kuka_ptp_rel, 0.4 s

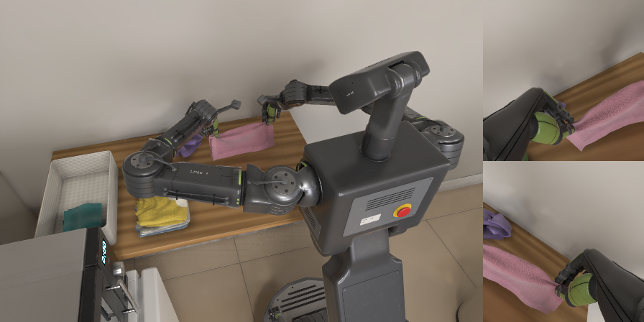R joints 77 9 -75 100 38 -92 83, 506 80 1060, 9 16 -98, 100 1 9, 2, tips 15 37 124, 23 53 126, 4 55 125, -12 48 122, -27 49 110. L joints 111 70 -113 117 65 -51 61, 505 280 1060, 9 -16 -98, -100 -2 -9, 1, tips 19 -35 126, 26 -50 126, 4 -53 125, -12 -47 122, -28 -49 110. Torso joints 476. Base. Camera -444 442 1863, 68 -19 -71, -29 -95 -3

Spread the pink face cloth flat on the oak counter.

R: GRIP(0.0)
L: GRIP(0.0)
